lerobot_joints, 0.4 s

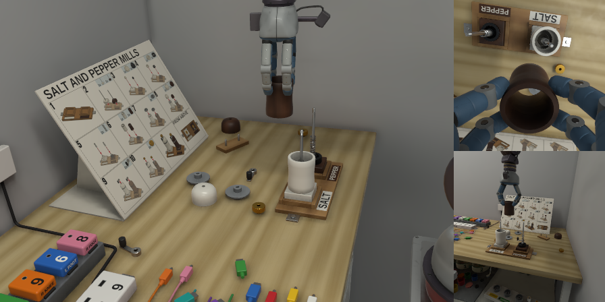R joints 31 5 112 0 63 -131, 662 -222 1093, 0 1 -100, -16 99 1, 35, tips 19 -26 146, 18 26 146, -18 26 146, -18 -25 146. Torso joints 381. Base. Camera 435 616 1376, 34 -83 -44, -93 -36 -6
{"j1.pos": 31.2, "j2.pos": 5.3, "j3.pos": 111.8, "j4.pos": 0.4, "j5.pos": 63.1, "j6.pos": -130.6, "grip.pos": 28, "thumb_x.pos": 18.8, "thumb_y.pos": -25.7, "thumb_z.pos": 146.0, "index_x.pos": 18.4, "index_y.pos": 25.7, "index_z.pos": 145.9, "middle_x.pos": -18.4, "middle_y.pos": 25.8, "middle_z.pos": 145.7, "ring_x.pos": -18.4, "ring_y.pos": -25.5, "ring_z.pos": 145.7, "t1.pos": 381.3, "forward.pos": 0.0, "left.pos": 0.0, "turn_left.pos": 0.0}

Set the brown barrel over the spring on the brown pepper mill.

{"j1.pos": 43.4, "j2.pos": 7.2, "j3.pos": 109.2, "j4.pos": -0.3, "j5.pos": 63.8, "j6.pos": -135.3, "grip.pos": 16, "thumb_x.pos": 18.0, "thumb_y.pos": -10.9, "thumb_z.pos": 141.1, "index_x.pos": 18.4, "index_y.pos": 4.5, "index_z.pos": 138.6, "middle_x.pos": -18.4, "middle_y.pos": 5.5, "middle_z.pos": 138.8, "ring_x.pos": -18.4, "ring_y.pos": -5.4, "ring_z.pos": 138.8, "t1.pos": 381.3, "forward.pos": 0.0, "left.pos": 0.0, "turn_left.pos": 0.0}
